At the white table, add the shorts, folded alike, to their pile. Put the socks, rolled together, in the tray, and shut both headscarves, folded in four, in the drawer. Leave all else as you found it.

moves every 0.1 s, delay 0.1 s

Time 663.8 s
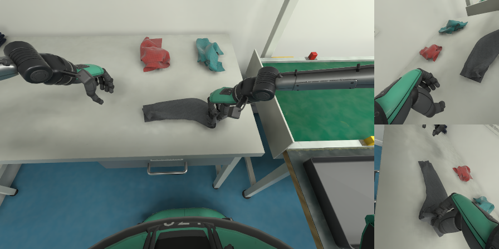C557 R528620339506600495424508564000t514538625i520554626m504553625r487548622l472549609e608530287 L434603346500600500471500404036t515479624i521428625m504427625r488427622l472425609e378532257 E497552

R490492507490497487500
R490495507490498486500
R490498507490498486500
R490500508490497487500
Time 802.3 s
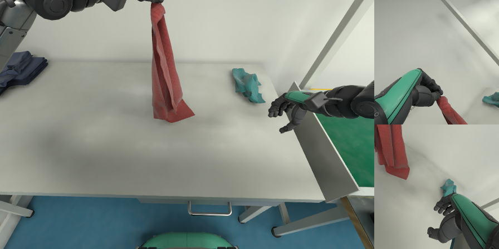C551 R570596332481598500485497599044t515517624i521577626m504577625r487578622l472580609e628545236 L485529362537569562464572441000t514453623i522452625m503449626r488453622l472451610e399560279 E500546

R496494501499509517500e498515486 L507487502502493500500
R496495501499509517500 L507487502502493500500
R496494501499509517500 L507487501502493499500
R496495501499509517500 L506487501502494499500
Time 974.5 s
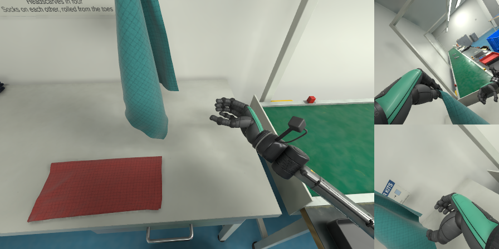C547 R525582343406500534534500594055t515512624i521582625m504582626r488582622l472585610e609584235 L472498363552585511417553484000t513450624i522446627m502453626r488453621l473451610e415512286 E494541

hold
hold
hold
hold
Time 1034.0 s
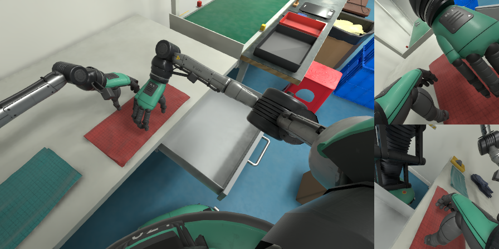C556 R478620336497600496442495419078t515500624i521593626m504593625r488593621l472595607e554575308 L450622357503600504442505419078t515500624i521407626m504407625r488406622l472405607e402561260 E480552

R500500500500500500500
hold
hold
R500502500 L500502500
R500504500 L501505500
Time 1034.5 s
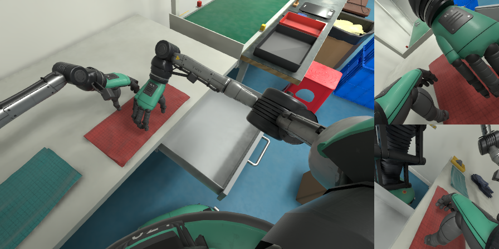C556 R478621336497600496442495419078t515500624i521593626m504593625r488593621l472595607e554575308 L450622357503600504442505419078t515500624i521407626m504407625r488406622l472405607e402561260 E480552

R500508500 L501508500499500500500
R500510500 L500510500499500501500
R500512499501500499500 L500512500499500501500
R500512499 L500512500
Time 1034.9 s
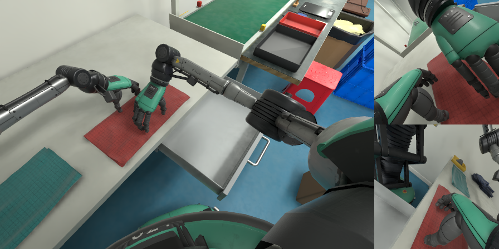C556 R478624337497600496442495419078t515500624i521593626m504593625r488593621l472595607e553576308 L450625357502600503442504419078t515500624i521407626m504407625r488406622l472405607e403562260 E480552

R500510499 L500509500
R500506500 L500506500499500501500
R500503500 L501504500
hold
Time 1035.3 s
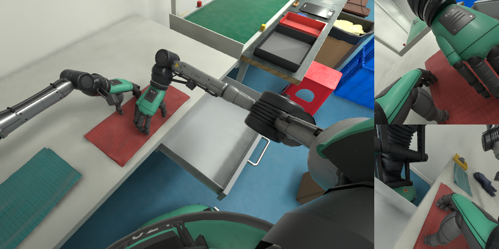C556 R478627336498600497442496419078t515500624i521593626m504593625r488593621l472595607e553576308 L450629357501600502441502419078t515500624i521407626m504407625r488406622l472405607e405563261 E480552

R501502501500500500500t500501500
L499502500
hold
R500502500t500501500 L499502500501500499500
R500503500500500500500 L499503500
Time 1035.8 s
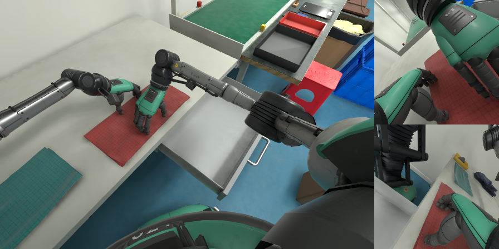C556 R478627337498600498442497419078t515500624i521593626m504593625r488593621l472595607e553576308 L450629357501600502441502419078t514500624i521407626m504407625r488406622l472405607e405563262 E480552

L500504500
R501503500 Lt501499501
hold
L499504499
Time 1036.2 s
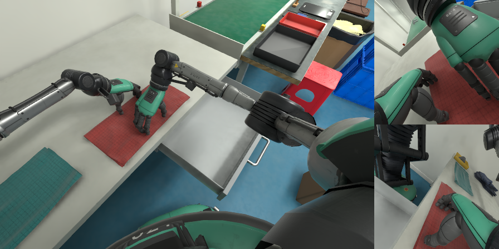C556 R478627337499600499442498419078t515500624i521593626m504593625r488593621l472595607e553576308 L450629357501600502441502419079t514501624i521407626m504407625r488406622l472405607e405563262 E480552

Lt502498500
Rt500504500i500498500m500497500r500497500l500498501 Lt501495500i500502500m500502500r500504500l500504502
Rt500510500i500492500m500492500r500491500l500492502 Lt501484501i500508501m500505500r500506500l500505502
Rt500513500i500489500m500488500r500487500l500489502 Lt502471499i499515500m500509499r500506500l500505502
Rt500514501i500489500m500488500r500487500l500490501 L500504500501500499500t502464497i499518499m500510499r500504500l500504501
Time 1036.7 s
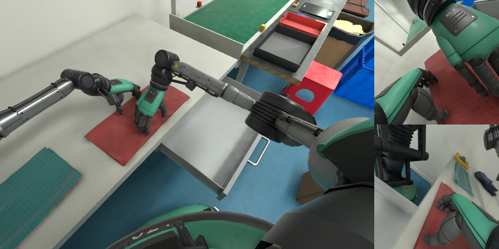C556 R478627337499600499442498419070t515503624i521588626m504588625r488588621l472589609e553576308 L450629357501600502441502419070t514496625i521412626m504410625r488411622l472409609e405563262 E480552

Rt500513501i500489500m500488500r500488500l500489500 Lt502469495i500515498m500510499r500505500l500505500
R500503500498500501500t501512500i500490500m500495500r500495500l500495500 Lt502474491i500518496m500516498r500510500l500509500
R500504500i500495500m500495500r500495500l500495500 L499503500501500499500t499511502i501502500m500502501r500504500l500502500
Rt500505500i500499500m500499500l500496500 Lm500503501r500507500l500505500
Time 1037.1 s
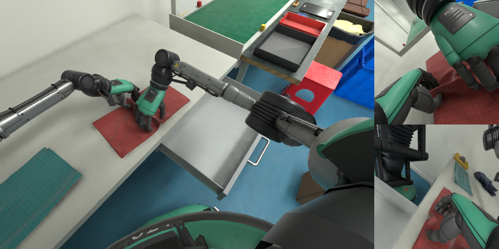C556 R478627337498600498441498419047t515514625i521575626m504576625r488575621l472578609e553576308 L450629357502600503441503419014t517459619i521433623m504426623r488419622l473417609e405564261 E480552

Rt501511499i500493499m500494499r500493500l500492500 Lt499511504i500497502m500498502r500507500l500507500
Rt502523495i500485497m500491498r500494500l500493500 L499503499500500500500t501493499i500504500m500503500r500511500l500512500
Rt503533491i499481495m500488497r500494500l500494500 Lt501489498i500507499
R500503500498500501500t502523493m500490498r500494500l500494500 Lt501494499i500504499m500503499r500505500l500506500
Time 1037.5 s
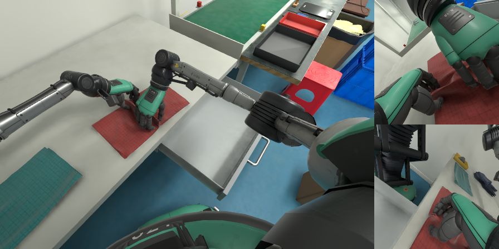C556 R478628337498600498442497419022t515529622i521564624m504568624r488568621l472570609e553576308 L450629357502600504441504419023t516467622i521432625m504426625r488428622l472426609e405564261 E480552

Rt501506499i500494499r500493500l500492500 L499503500t500501501r500504500l500504500
R501500500t500495503i500498501m500497501r500493500l500493500 L499502500500500500500t499504502i500500501
Rt500492504i500499502r500494500l500494500 Lt499506502i500499501m500500501
Rt499492503m500499502r500495500l500496500 Lr500502500l500501500
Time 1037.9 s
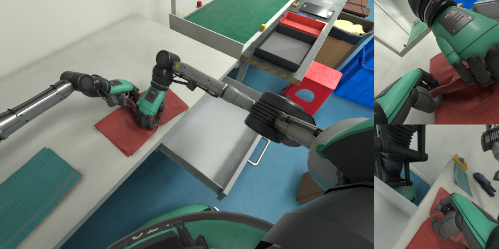C556 R478628337497600496442495419005t516539620i520558623m504560623r488560621l472562609e553576307 L450629357503600504441505419017t516463622i521435625m504428624r488433622l472431609e405564261 E480552

Rm500499501r500496500l500496500 L499503499500500500500l500502500
Rt499494502i501500501m500498501r500496500l500496500 Lt499505501m500501500r500502500
hold
Rt499495502r500498500l500498500
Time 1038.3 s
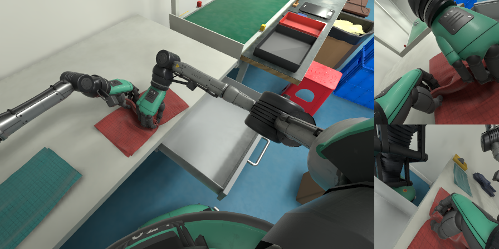C556 R478628337497600496442495419009t516534622i521557624m504559625r488555622l472557609e553576307 L450629357503600504441505419019t516465623i521434625m504428625r488435622l472433609e405564261 E480552

Rm500499500r500498500l500498500 Lt500505501i500499500
L499503500501500499500
Rm500499500 L498502499504500497500
Rr500499500l500499500 L498500498507500494500
L498499498509500493500
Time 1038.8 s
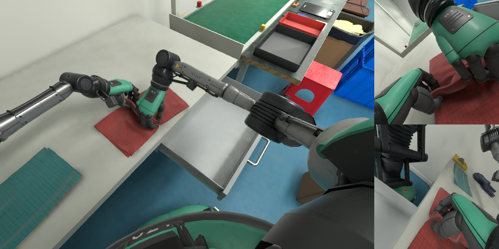C556 R478627337497600496442495419008t515534623i521557625m504558625r488553622l472555609e553576307 L450629357504600506441508419021t516467623i521433625m504428625r488436622l472433609e404564260 E480552

L499499499510500493500t499513501i500495500m500499500r500491500l500492500
L500500500507500495500t499515501
Lt499515501
Lt500512501
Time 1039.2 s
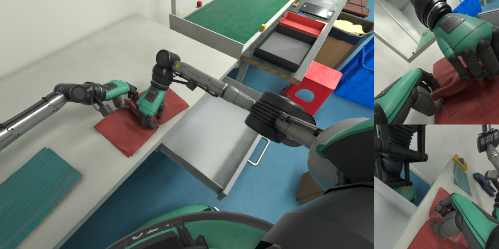C556 R478627337497600496442495419008t516534623i521557625m504557625r488552622l472554609e553576308 L450628357512598518443522421030t515474623i521430625m504428625r488429622l472427610e401567254 E480552

Lt500510501
hold
Lt500508501
L500504500t500511501i500496500m500497500r500497500l500496500
Rm500499500 L502503503t501512501
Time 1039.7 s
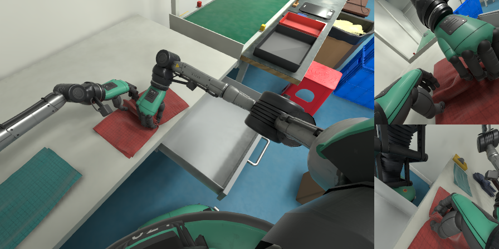C556 R478627337497600497442495419008t515534623i521557625m504557625r488552622l472554609e553576308 L450627357513597519443523421037t515480624i521428625m504427625r488427622l472425609e401568254 E480552

L504503506m500497500
L505503507
Ri500500501l500499500 L504504505
Rr500499500 L503504504t500502501
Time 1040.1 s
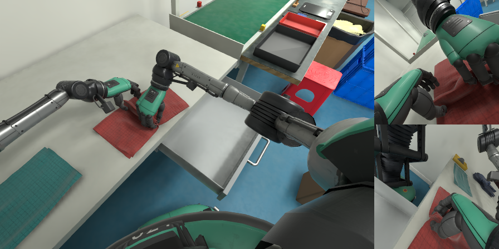C556 R478627337497600497442495419008t515534623i521557625m504557625r488552622l472554609e553576308 L452627360513598518443522421050t515490624i521424625m504424625r488424622l472422609e403567256 E480552

Ri500499500 L502505502t500499501
Rt500497501m500499500 L501505501t500496501
Rr500499500 Lt501493500
Lt501492500
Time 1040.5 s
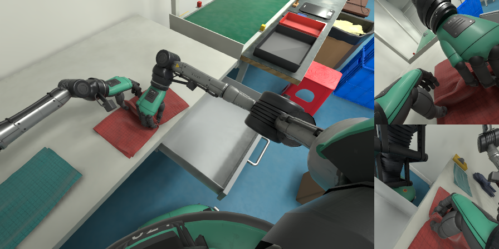C556 R478627337497600497442495419008t515533623i521556625m504556625r488551622l473553609e553576308 L452627360512598518443522421051t515490625i521424625m504424625r488424622l472422609e404567258 E480552

Lt501493500
Rl500499500 Lt500494500
hold
hold
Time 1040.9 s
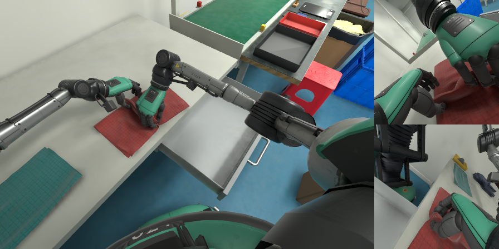C556 R478627337497600497442495419007t516534623i521556625m504556625r488550622l473553609e553576308 L452627360513598518443522421043t515482625i521424625m504424625r488424622l472422609e404567257 E480552

hold
Lt501499499
Lt501500499
L501504501497500501500
L502505502493500505500
L502506503489500508500t500502500
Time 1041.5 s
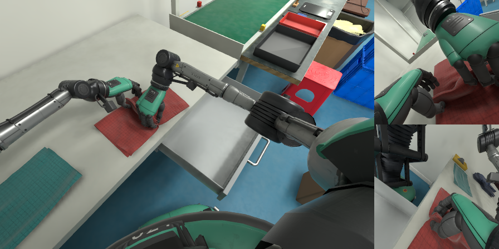C556 R478627337497600497442495419007t516534623i521556625m504556625r488550622l473552609e553576308 L452627360512598517443521421040t515480624i521424625m504424625r488424622l472422609e404567258 E480552

L502507503487500510500
L501506502489500508500t500503501
L500504501494500505500
Lt500504501
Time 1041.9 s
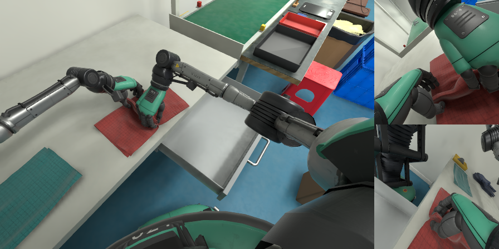C556 R478627337497600497442495419007t516534623i521556625m504556625r488550622l473552609e553576308 L453629361501600502441502419041t515480623i521424625m504424625r488424622l472422609e409563265 E480552

hold
Lt500503501i500500501
Rt500500501i500498500m500499500 Lt500499500i500502500m500502500r500503500l500502500
R501503501499500500500t501509498i499493499m500496499 L499503499t500496500i500505500m500505500r500505500l500504500
Rt502520493i499488496m500493497 L498504498t500495500i500505500r500505500
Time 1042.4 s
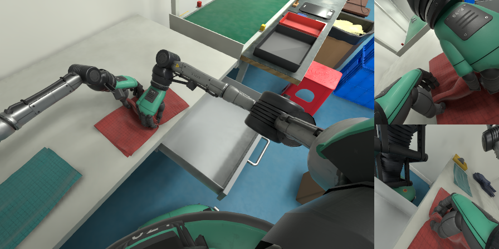C556 R478627337497600497442495419007t516534623i521556625m504556625r488550622l473552609e553576308 L453629361500600501441500419042t515482625i521425625m504424625r488424622l472422609e410563266 E480552

R500503500t503528488i499483493m500490496r500498500l500499500 L498504497500500499500t500495500i500504500m500504500r500505500l500504500
Rt503528487i499483492l500498500 L497504497t500495500i500505500m500504500r500505500l500504500
Rr500498500 L497504497t500495500i500505500m500504500r500505500l500505500
Rt503528487m501490496r500497500l500498500 Lt500496500i500505500m500504500r500505500l500505500
